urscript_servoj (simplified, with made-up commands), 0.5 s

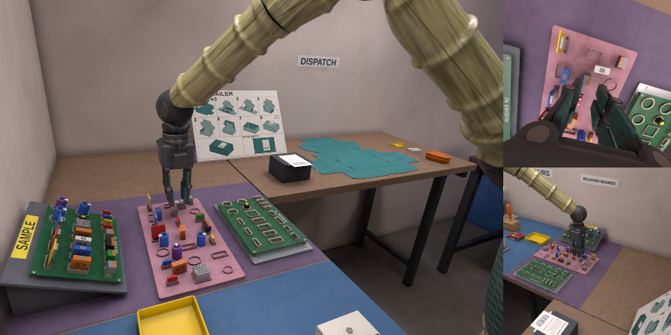R joints 132 -8 -25 90 31 -51 33, 817 -363 69, 0 0 -100, -91 -41 0, 26. Torso joints 543. Base. Camera 650 370 448, -3 -93 -37, -100 1 6
servoj([2.2975, -0.1406, -0.4422, 1.5685, 0.5469, -0.8814, 0.5702])
rq_move(197)
set_torso([0.543])
set_base([0.000, 0.000, 0.0000])

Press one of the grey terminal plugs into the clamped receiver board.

servoj([2.2873, -0.1369, -0.4381, 1.5610, 0.5495, -0.8715, 0.5709])
set_base([0.000, 0.000, 0.0002])
